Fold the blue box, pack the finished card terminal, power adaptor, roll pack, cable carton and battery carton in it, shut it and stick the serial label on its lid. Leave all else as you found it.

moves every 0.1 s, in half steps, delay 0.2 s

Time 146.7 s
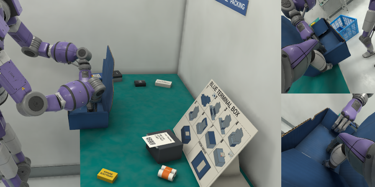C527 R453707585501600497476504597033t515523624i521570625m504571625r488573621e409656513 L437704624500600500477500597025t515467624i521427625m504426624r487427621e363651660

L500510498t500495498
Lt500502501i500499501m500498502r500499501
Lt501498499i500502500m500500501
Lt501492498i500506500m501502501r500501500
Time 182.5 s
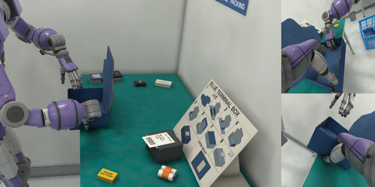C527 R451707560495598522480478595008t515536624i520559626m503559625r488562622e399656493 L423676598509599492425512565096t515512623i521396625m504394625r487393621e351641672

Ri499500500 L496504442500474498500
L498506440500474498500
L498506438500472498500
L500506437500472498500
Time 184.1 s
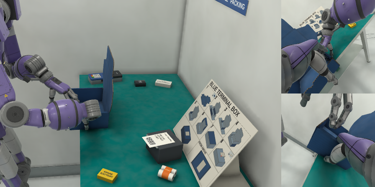C527 R451707560495598522480478595008t515536625i520560626m504559625r488562622e399656493 L426684560514599495404515523096t515512623i521396625m504394625r487393621e352667624

L502516500
L500516498
L498514500
Ri501500500 L498512502
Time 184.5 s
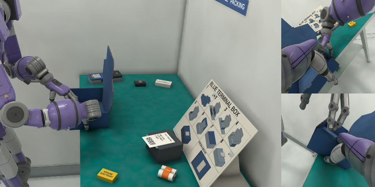C527 R451707560495598522480478595008t515536624i520560626m504559624r488562622e399656493 L425687560514599495404515523096t515512623i521396625m504394625r487393621e352667625

L502510500
L502510498
L500512498
Rt499492502i499498500m500499500 L500514498
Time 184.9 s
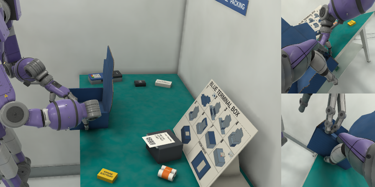C527 R451707560495598522480478595008t515536624i521560626m504559624r488562622e399656493 L425688560515599495404516523096t515512623i521396625m504394625r487393621e351667626

L502514500
Rt500492502
Ri500499499
Rt501497501m500501501
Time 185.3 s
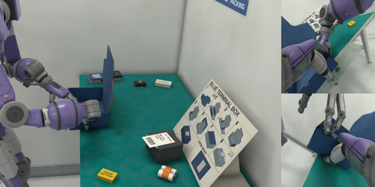C527 R451707560495597522480478595008t514536624i520558626m504559625r488562622e399656493 L425689560517598495404518523096t515512623i521396625m504393625r487393621e350667626

Rt502508497i501493497m500491499r500496500
Rt503514496i501494498r500497500
Ri502495498m500496499r500499500
Ri502497498m500499498
Ri501498499m500502498 Lm499501502
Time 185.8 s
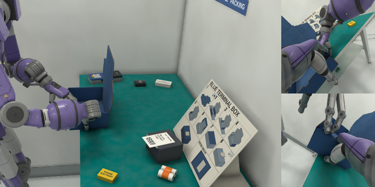C527 R451707560496597522480478595005t515538624i521558625m504558626r488560622e399656493 L425689560517598495404518523096t515512623i521396625m504393625r487393621e350667626

Ri499499499m499503498
Ri497498499m499502497
Ri496498499m500500498r500498499
Ri496496500m501498500r500496499
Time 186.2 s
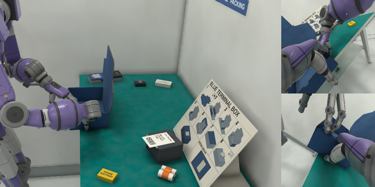C527 R452707560496598522480478595006t515540624i522560625m504561625r487561622e399656493 L425689560517598495404518523096t515512623i521396625m504394625r487393621e350667626

hold
hold
hold
Lm500501501
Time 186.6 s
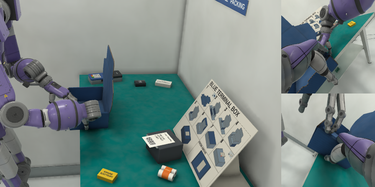C527 R452707560496598521480478595006t515540624i518560626m504561625r487561622e399656493 L425689560517598494404518523096t515512623i521396625m504393625r487393621e350667626

hold
L502516502
L502518502
L502522502
L502524502
L500522502
